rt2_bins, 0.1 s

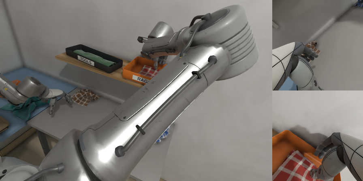R 808 -208 422, 17 0 -99, 99 0 17, 38, tips 14 24 134, 25 77 135, 7 78 135, -12 78 131. L 549 241 104, 4 -1 -100, -98 17 -4, 104, tips 9 10 133, 25 -112 135, 6 -113 135, -11 -113 131. Base. Camera 62 -352 752, 78 25 -57, 38 -91 13

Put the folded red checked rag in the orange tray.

0 125 128 135 129 129 128 161 128 128 128 128 128 128 128 128 128 128 128 128 128 128 128 128 128 128 0 128 128 128 128 128 128 128 128 128 128 128 128 128 128 128
